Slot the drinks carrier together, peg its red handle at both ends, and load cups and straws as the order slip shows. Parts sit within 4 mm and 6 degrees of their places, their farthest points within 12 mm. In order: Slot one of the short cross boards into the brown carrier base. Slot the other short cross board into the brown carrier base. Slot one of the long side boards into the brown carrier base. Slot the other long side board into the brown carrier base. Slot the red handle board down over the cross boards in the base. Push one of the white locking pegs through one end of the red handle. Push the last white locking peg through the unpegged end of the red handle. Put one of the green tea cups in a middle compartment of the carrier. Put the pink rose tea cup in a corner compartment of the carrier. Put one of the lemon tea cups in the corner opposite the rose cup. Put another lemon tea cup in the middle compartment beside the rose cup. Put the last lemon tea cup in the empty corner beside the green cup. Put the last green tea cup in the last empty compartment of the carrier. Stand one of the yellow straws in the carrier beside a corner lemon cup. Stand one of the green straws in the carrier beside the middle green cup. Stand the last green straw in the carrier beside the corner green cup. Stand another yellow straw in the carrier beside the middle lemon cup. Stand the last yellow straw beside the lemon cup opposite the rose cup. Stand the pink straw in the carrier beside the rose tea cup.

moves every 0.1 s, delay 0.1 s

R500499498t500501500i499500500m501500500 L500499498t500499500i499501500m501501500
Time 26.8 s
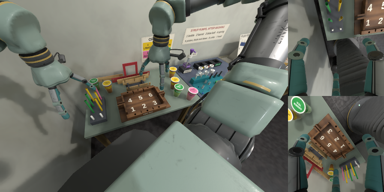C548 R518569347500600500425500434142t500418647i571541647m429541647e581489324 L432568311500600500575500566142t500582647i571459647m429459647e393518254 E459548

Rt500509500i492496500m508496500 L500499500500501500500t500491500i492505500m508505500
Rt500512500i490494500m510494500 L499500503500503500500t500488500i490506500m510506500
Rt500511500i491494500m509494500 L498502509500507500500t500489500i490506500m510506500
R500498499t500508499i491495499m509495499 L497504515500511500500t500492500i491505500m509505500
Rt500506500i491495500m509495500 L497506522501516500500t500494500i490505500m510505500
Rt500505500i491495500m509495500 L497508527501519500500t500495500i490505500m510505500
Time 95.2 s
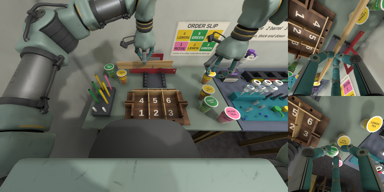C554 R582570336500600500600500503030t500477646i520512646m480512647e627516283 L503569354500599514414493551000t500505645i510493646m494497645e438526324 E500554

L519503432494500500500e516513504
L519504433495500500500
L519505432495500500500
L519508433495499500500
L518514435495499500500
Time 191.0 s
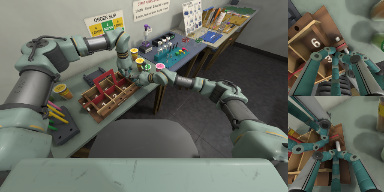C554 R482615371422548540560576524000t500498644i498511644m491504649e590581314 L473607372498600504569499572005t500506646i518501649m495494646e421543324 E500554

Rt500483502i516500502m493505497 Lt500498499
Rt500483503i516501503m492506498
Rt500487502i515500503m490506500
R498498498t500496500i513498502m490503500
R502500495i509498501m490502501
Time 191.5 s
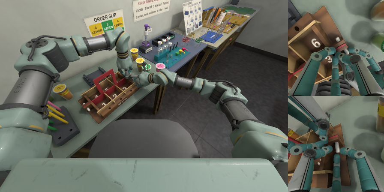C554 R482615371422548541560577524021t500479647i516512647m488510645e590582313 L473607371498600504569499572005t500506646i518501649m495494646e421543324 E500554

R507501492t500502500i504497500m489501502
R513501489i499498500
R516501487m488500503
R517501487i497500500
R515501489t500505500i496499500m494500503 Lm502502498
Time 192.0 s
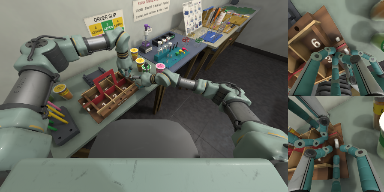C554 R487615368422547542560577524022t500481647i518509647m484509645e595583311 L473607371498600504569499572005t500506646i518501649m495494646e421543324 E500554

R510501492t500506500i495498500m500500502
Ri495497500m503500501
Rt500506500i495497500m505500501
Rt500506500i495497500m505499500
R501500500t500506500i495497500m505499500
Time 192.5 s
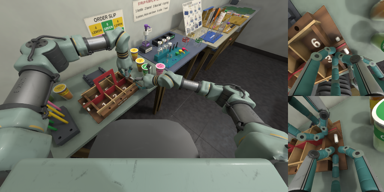C554 R489615366422548541560577523010t500490647i511506647m486508647e597583309 L473607371498600504569499572005t500506646i518501649m495494646e421543324 E500554

Rt500506500i495497500m505497500
Ri494497500m505497500
Rm505497500
R500499501t500502499m505497500
R499499502t500503498i496497497m503499498
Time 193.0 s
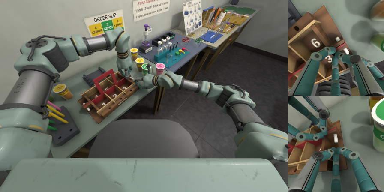C554 R489615366422548541560577523000t500494648i507505649m491505648e597583309 L473607371498600504569499572005t500506646i518501649m495494646e421543324 E500554

R497499503t500506497i493495496m505497497
R496499503
R495499504i493495496m505497497
R495499505i493495496
R495500505
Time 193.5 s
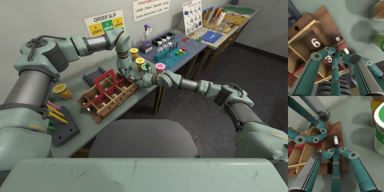C554 R487615368422548541560577523000t500494647i506504648m492504647e596583310 L473607371498600504569499572005t500506646i518501649m495494646e421543324 E500554

R495500505
R494499505t500505497i493496496
R494499505
R494499505
R495499505t500510495i488491492m511493493
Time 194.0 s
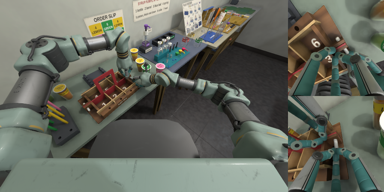C554 R485615370422548541560577523000t500495647i505505648m492505647e593583312 L473607371498600504569499572006t500506646i518501649m495494646e421543324 E500554

R494499506t500521487i475483479m525486481
R494499506t500531478i465476464m535480466
R495499506t500531477i465476462m535479465
Ri466475463
Rt500529478
hold
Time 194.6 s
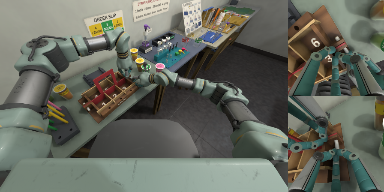C554 R484615371422548541560577523000t500498646i502507646m493504646e591582313 L473607372498600504569499572006t500506646i519501650m495494646e421543324 E500554

hold
R495499507
R493499509
R491499511
R488500513
R487500514
R486500516t500526479i468473464
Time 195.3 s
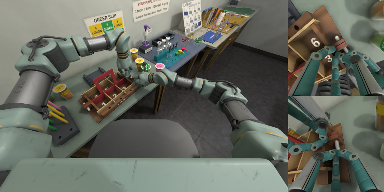C554 R482615372422548540560577523000t500499644i501509646m492504646e589582315 L473607372498600504569499572007t500506646i521501650m495494646e421543325 E500554

R486499517
R485499517
hold
Rt500525481
hold
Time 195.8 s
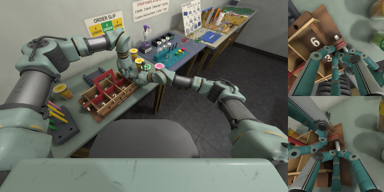C554 R481616373422549539560577524000t500500643i501510646m493505646e587581316 L473607372497600504569499572008t500506646i522501650m495494646e420543326 E500554

hold
R490499514
R492499512
R495499510
R498499507
R500499505
R501499504t500525481i468474465m535479466
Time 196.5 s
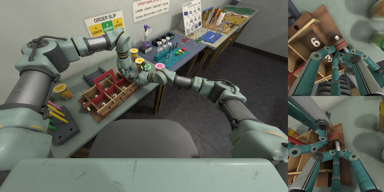C554 R482616372422549540560577524000t500499644i501510646m493505646e588581315 L473607372498600504569499572007t500506646i520502650m495494646e421543325 E500554

R500499504t500516488i476479476m527484477
R500499504t500498498i496491493m508496493
Rt500484502i512500500m493504500
Rt500483502i515502501m491506500
R499497503t500482503i513504502m489508501
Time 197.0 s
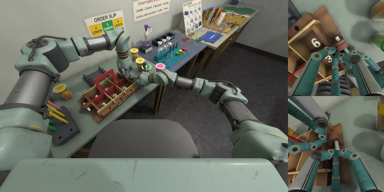C554 R483616371422548540560577524002t500493643i505508644m491505645e590582313 L473607372498600504569499572006t500506646i518502649m495494646e421543324 E500554

Rt500485503i511502502m490506502
R503499497t500497501i506500501m492505502e503497500
R507501493t500502500i502499500e506498498
R511501490t500505500i500499500m493504502e511500495
R514501488
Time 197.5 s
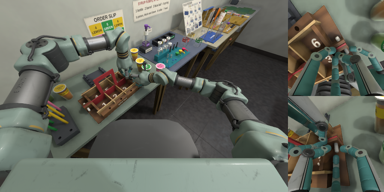C554 R483615371422548541560577524024t500478647i518510647m484509646e591581313 L473607371498600504569499572005t500506646i518502649m495494646e421543324 E500554

R514501488
R513502489t500505500i496498500m498501502
Rt500506500i496497500m502499501
Rt500506500i495497500m503499501
Rt500506500i495497500m504498501
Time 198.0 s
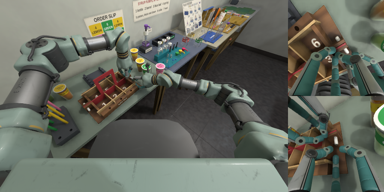C554 R488615367422547541560577523016t500485647i514508647m485508646e596582310 L473607371498600504569498572006t500506646i518502649m495494646e421543324 E500554

Rt500506500i495497500m504498500
Rt500506500i495497500m505498500
Rt500506499i495497499m506497499
Ri495497500
Ri495497500m505497500
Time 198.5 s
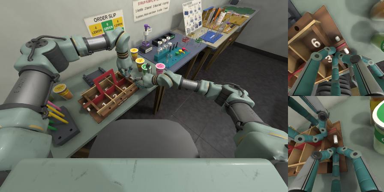C554 R488615367422548541560577523003t500493647i508505647m490506647e596582310 L473607371498600504569499572006t500506646i518501649m495494646e421543324 E500554

R500499501m505497500
R498499502t500502499i497498498m502499499
R497499503t500506497i493496495m505497496
R495499503m505497496
R495499504i493496496
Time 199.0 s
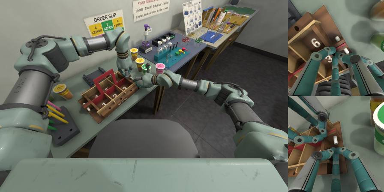C554 R487615368422548541560577523000t500493647i507504648m492504647e595582311 L473607371498600504569499572006t500506646i518501649m495494646e421543324 E500554

R495499505t500506498
R495499505
R495499505
R495499504
R495499505t500504497
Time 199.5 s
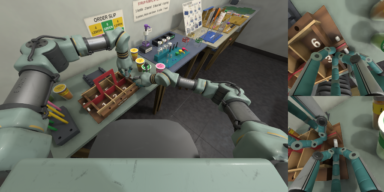C554 R485615370422548541560577523000t500494647i506505647m493504647e593582312 L473607371498600504569499572006t500506646i518501649m495494646e421543324 E500554

R495499505t500515491i481487487m518489488
R495500505t500525482i469480472m530482474
Rt500530477i464476462m536479464
R496500505i465476463
R497499505m535480465
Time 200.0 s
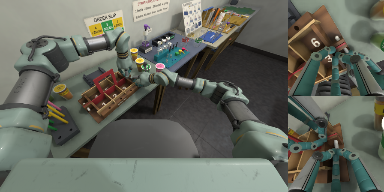C554 R484615371422548541560577523000t500496646i503506646m493504646e591582313 L473607372498600504569498572006t500506646i519501649m495494646e421543324 E500554

hold
hold
R495499506
R493499508
R491499510
R489498512t500528479
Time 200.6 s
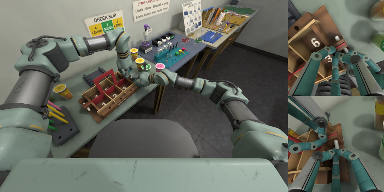C554 R483616371422548541560577523000t500497645i502507646m493504646e590582314 L473607372498600504569499572006t500506646i519501649m495494646e421543324 E500554

R487498514
R486498516
R487499515
R488499514
hold
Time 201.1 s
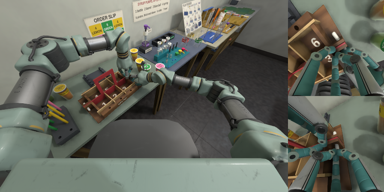C554 R480615374422548540559577523000t500497645i502507646m493504646e586581316 L473607372498600504569499572007t500506646i520501650m495494646e421543325 E500554

hold
hold
R497499506
R499499503 L505514493
R501499500 L505510493
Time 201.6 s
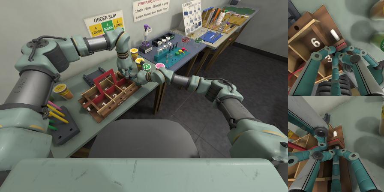C554 R479615374422548540559577524000t500497645i502507646m493504646e586581316 L473607372498600504569499572006t500506646i519501650m495494646e421543325 E500554

R503499497t500527480i467476465m535480466 L505504493
R505498497500499500500t500519487i475481476m527485477 L504497494
R506498498500497500500t500501496i494493492m509495492 L503492496496500498500
R506497499500495500500t500488501i510502500m494504500 L499491503497499498500
R505496501500495501500t500487501i511503500m492505500e501483506 L494491511498498499500
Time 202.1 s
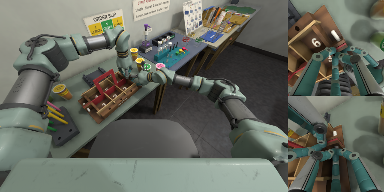C554 R481615372421548538559577525000t500493645i505505645m492503645e588579314 L474606370499600500569500572000t500506645i509499648m495494646e421541323 E500554

R503497500m493505502 L488495520499497500500
R502498500500498500500 L486498524499497500500t500499499
L486499525499496500500i490501496
L486499524
Rm500501500 L486498524500496501500
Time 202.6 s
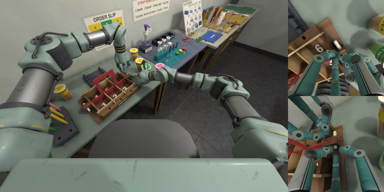C554 R482615373420548535558577527018t500483646i514509646m485508647e589576315 L469605380499600498566502575000t500506645i509499648m495494646e426541324 E500554

L486498523500497501500t500499499i491501496
L488498521500497501500
L490499517500498501500i491500496
L494499510t500499499
Lt500500499
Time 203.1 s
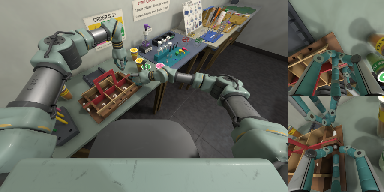C554 R482615373420548535558577527018t500483646i514509646m486509647e589576315 L464605388498600498563503577000t500506645i509499648m495494646e433541325 E500554

hold
L500499498i492500496
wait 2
Lt500505501i497497499m499500501
hold
R499498497 L500499497t500505501m500501501
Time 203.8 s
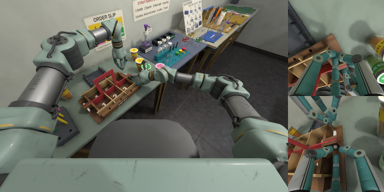C554 R482615373420548535558577527018t500483646i514509646m486509647e589576315 L464605389498600498563503578001t500509645i508497648m494494646e435542326 E500554

Li498499500
Lt500501501i498499500m502501500
L500499498t500504500i499499499m500500499
R500499498 Lt500492495i485507489m514508490
Lt500480487i472515476m527515477
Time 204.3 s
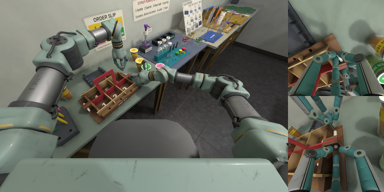C554 R482615372420548535558577527018t500483646i514509646m486509647e589576315 L464605389498600498563503578002t500513645i506497646m494495646e434542326 E500554

L500501498t500472481i465518465m534519466
R498498499 L500505498t500479486i469515471m530515471
R497498500 L500510498t500486491i475511479m523512480
R496498501 L500514498t500493495i482508487m516508487
R497499501 L500515499t500499499i490504494m508504494
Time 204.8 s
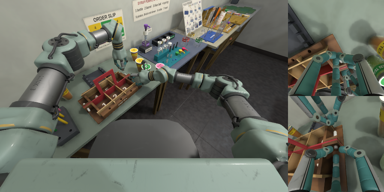C554 R481615373420548535558577527018t500483646i514509646m486509647e589576315 L464607389498600498563503578000t500508642i505499645m495498644e435543326 E500554

L500516499t500506502i499499500m500499500
L501514498i500498500m499498500
L502510497
L504504496t500497499i493502496m506503496
L505501494t500484491i479511483m519511484
